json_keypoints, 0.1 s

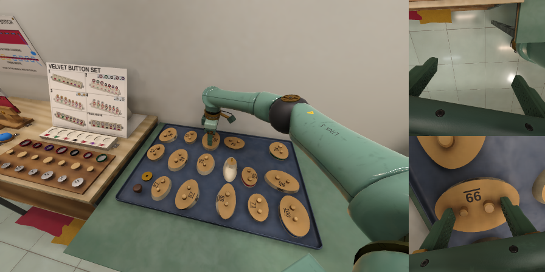R 647 -275 33, 0 1 -100, -81 59 0, 68. L 518 386 262, 0 0 -100, -78 -62 0, 110. Base. Camera 168 -33 519, 69 -29 -67, -39 -92 0
{"right": {"points": [646.9, -275.6, 153.3, 682.5, -300.7, 33.1, 611.3, -249.0, 33.5]}, "left": {"points": [518.3, 386.4, 381.5, 466.8, 346.1, 261.8, 568.7, 426.8, 261.3]}, "base": [0.0, 0.0, 0.000]}

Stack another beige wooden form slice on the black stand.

{"right": {"points": [646.7, -276.4, 153.7, 668.4, -291.0, 33.5, 625.1, -259.6, 33.8]}, "left": {"points": [518.1, 386.3, 381.6, 466.6, 345.9, 261.9, 568.5, 426.7, 261.4]}}
